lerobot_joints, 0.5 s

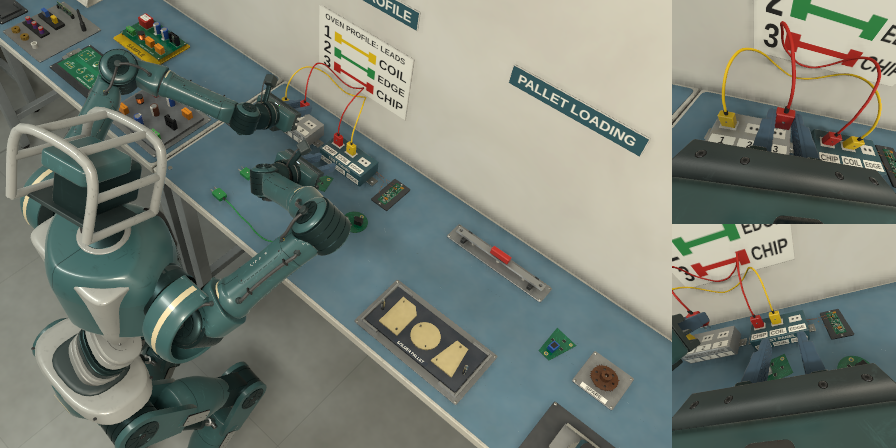R joints 129 22 -127 117 -136 65 114, 556 -81 971, 90 0 -43, 0 -100 0, 37. L joints 115 24 -119 95 -139 57 97, 659 92 971, 91 -1 -42, -1 -100 0, 23. Torso joints 257. Base. Camera -236 -825 2168, 45 40 -80, 68 -73 2
{"right_j1.pos": 128.9, "right_j2.pos": 21.8, "right_j3.pos": -126.9, "right_j4.pos": 116.9, "right_j5.pos": -136.5, "right_j6.pos": 65.4, "right_j7.pos": 114.1, "right_grip.pos": 33, "left_j1.pos": 115.2, "left_j2.pos": 23.6, "left_j3.pos": -118.9, "left_j4.pos": 94.8, "left_j5.pos": -139.2, "left_j6.pos": 56.5, "left_j7.pos": 96.8, "left_grip.pos": 21, "t1.pos": 257.3, "forward.pos": 0.0, "left.pos": 0.0, "turn_left.pos": 0.0}

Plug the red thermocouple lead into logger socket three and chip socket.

{"right_j1.pos": 130.9, "right_j2.pos": 24.4, "right_j3.pos": -127.1, "right_j4.pos": 120.2, "right_j5.pos": -135.8, "right_j6.pos": 66.1, "right_j7.pos": 113.6, "right_grip.pos": 33, "left_j1.pos": 111.9, "left_j2.pos": 22.0, "left_j3.pos": -119.3, "left_j4.pos": 91.3, "left_j5.pos": -141.8, "left_j6.pos": 55.0, "left_j7.pos": 97.8, "left_grip.pos": 0, "t1.pos": 257.3, "forward.pos": 0.0, "left.pos": -0.1, "turn_left.pos": 0.0}
